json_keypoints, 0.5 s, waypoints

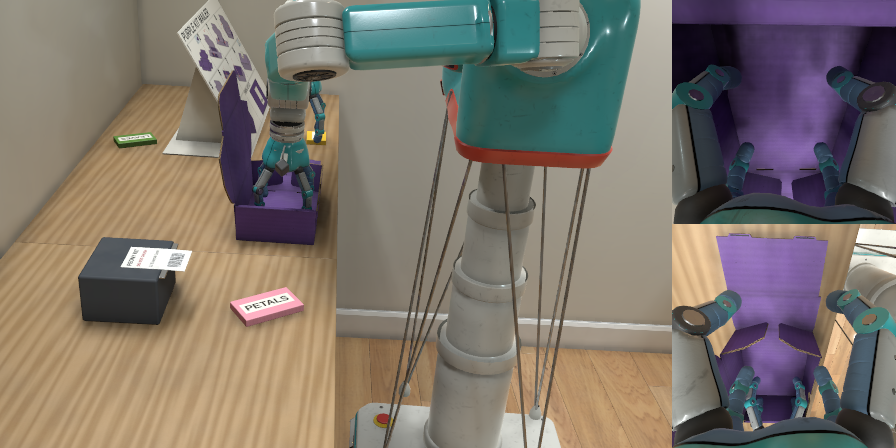R 401 -105 911, 0 5 -100, -74 67 3, 95, tips 0 -54 123, 54 0 124, 0 54 124, -54 0 123. L 407 87 841, 2 -2 -100, 68 73 0, 95, tips 0 54 123, 54 0 123, 0 -54 123, -54 0 123. Base. Camera 282 1343 1433, 2 -89 -45, -100 -5 6
{"right": {"points": [400.8, -110.6, 1030.8, 443.7, -143.4, 909.3, 358.5, -66.6, 912.7], "thumb": [0.0, -54.2, 123.1], "index": [53.8, 0.0, 123.7], "middle": [0.0, 53.9, 123.6], "ring": [-53.7, 0.0, 123.3]}, "left": {"points": [404.4, 89.6, 960.5, 445.7, 129.0, 840.4, 367.4, 45.4, 840.7], "thumb": [0.0, 54.2, 123.3], "index": [53.9, 0.0, 122.9], "middle": [0.0, -53.8, 122.9], "ring": [-54.0, 0.0, 123.0]}, "base": [0.0, 0.0, 0.000]}

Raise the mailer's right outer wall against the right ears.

{"right": {"points": [419.3, -118.0, 1013.2, 460.0, -169.7, 897.5, 375.9, -91.6, 890.2], "thumb": [0.0, -53.9, 123.5], "index": [54.1, 0.0, 123.6], "middle": [0.0, 54.2, 123.6], "ring": [-54.0, 0.0, 123.3]}, "left": {"points": [403.5, 89.9, 934.6, 445.1, 129.2, 814.5, 366.4, 45.5, 814.7], "thumb": [0.0, 54.4, 123.3], "index": [53.6, 0.0, 122.6], "middle": [0.0, -53.6, 122.7], "ring": [-53.6, 0.0, 122.7]}}
